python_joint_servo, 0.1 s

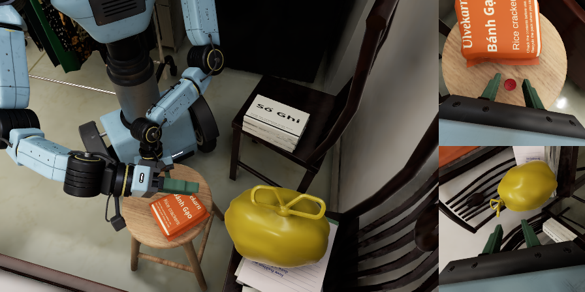R joints 42 24 -33 84 -97 50 65, 597 -63 786, 46 83 -33, -41 -13 -90, 40. L joints 31 -2 -74 72 8 -70 59, 401 -91 474, 41 -12 -90, -26 -97 1, 46. Torso joints 90. Camera 874 -159 1387, -47 29 -83, 51 86 1
right.servo_j([0.735, 0.424, -0.583, 1.466, -1.698, 0.865, 1.143])
right.gripper.move(0.040)
left.servo_j([0.546, -0.031, -1.295, 1.261, 0.143, -1.214, 1.025])
left.gripper.move(0.046)
torso.move(0.090)

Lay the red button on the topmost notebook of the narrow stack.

left.servo_j([0.539, -0.024, -1.290, 1.264, 0.151, -1.198, 1.024])
